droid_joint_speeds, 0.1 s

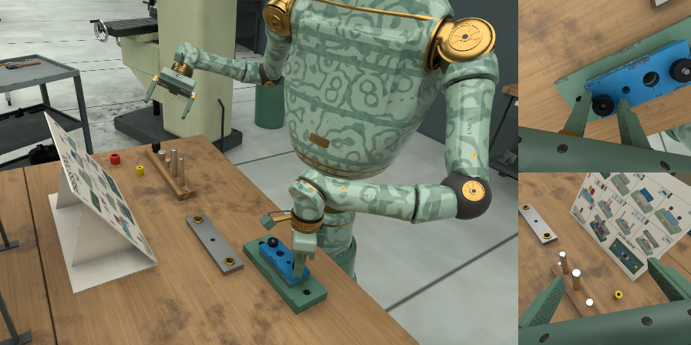R joints -32 23 55 114 -118 89 -111, 272 -483 238, 74 36 -57, 62 -70 37, 110. L joints 38 29 -68 96 77 -105 -140, 371 131 72, 0 0 -100, -81 -59 0, 35. Torso joints 509. Base. Camera 935 440 699, -67 -53 -52, -66 75 8

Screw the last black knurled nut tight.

[0.00, 0.00, 0.00, -0.01, 0.00, 0.00, -0.01, 0.00, -0.13, -0.03, 0.17, 0.00, -0.05, -0.08, 2.03, 0.63, 0.000, 0.000, 0.000, 0.00]
